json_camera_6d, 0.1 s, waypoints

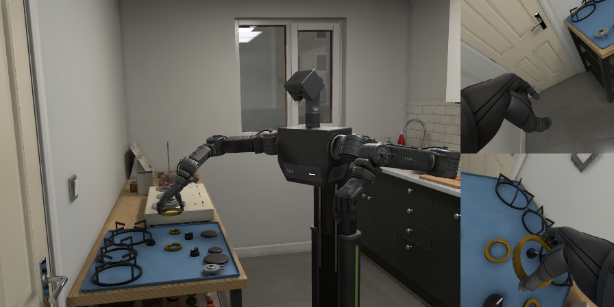R -243 244 1672, 8 98 16, -87 14 -48, 81, tips 12 -1 105, 18 97 99, 3 98 99, -10 95 99, -23 93 82. L 333 186 1132, 4 99 14, 90 -9 43, 26, tips 13 -13 104, 12 -66 105, 5 -37 63, -8 -34 56, -18 -33 50. Base. Camera 609, -3 -99 -14
{"right": {"position": [-0.243, 0.244, 1.672], "rotation": [0.495, 0.100, -0.863, -0.865, 0.144, -0.480], "gripper": 0.081, "thumb": [0.012, -0.001, 0.105], "index": [0.018, 0.097, 0.099], "middle": [0.003, 0.098, 0.099], "ring": [-0.010, 0.095, 0.099], "little": [-0.023, 0.093, 0.082]}, "left": {"position": [0.333, 0.186, 1.132], "rotation": [-0.440, -0.109, 0.891, 0.897, -0.094, 0.431], "gripper": 0.026, "thumb": [0.013, -0.013, 0.104], "index": [0.012, -0.066, 0.105], "middle": [0.005, -0.037, 0.063], "ring": [-0.008, -0.034, 0.056], "little": [-0.018, -0.033, 0.050]}, "base": [0.000, 0.000, 0.000]}

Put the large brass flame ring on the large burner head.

{"right": {"position": [-0.262, 0.231, 1.767], "rotation": [0.486, 0.110, -0.867, -0.870, 0.147, -0.470], "gripper": 0.071, "thumb": [0.012, 0.019, 0.106], "index": [0.017, 0.085, 0.103], "middle": [0.003, 0.093, 0.100], "ring": [-0.010, 0.093, 0.099], "little": [-0.024, 0.094, 0.082]}, "left": {"position": [0.333, 0.186, 1.132], "rotation": [-0.440, -0.110, 0.891, 0.897, -0.094, 0.431], "gripper": 0.026, "thumb": [0.013, -0.013, 0.104], "index": [0.013, -0.065, 0.105], "middle": [0.005, -0.037, 0.063], "ring": [-0.008, -0.034, 0.055], "little": [-0.018, -0.033, 0.050]}, "base": [0.000, 0.000, 0.000]}
